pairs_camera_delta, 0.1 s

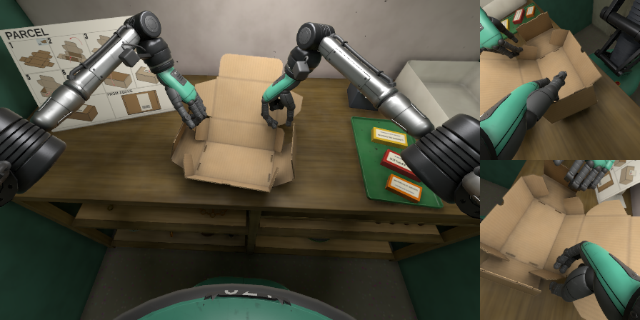R 116 -106 603, 29 73 61, -90 -2 44, 24, tips 15 28 125, 24 66 126, 6 66 126, -10 40 66, -22 39 59. L -174 -105 583, -32 69 65, -94 -30 -15, 0, tips 65 -96 79, 23 -80 105, 5 -84 111, -13 -79 106, -32 -69 91. Base. Head 3 50. Camera 540, 0 -58 -82

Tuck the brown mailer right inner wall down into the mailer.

R: position x=-2 y=+11 z=+10 rotation rx=-3.0 ry=-3.4 rz=-3.1 grip=+1 thumb thumb_x=+0 thumb_y=+0 thumb_z=+0 index index_x=+0 index_y=+1 index_z=+0 ring ring_x=+0 ring_y=+0 ring_z=+0 little little_x=+0 little_y=+0 little_z=+0 | L: position x=+0 y=+0 z=+0 thumb thumb_x=+0 thumb_y=+0 thumb_z=+0 index index_x=+0 index_y=+0 index_z=+0 middle middle_x=+0 middle_y=+0 middle_z=+0 ring ring_x=+0 ring_y=+0 ring_z=+0 little little_x=+0 little_y=+0 little_z=+1 | base forward=+0 left=+0 turn_left=+0.0
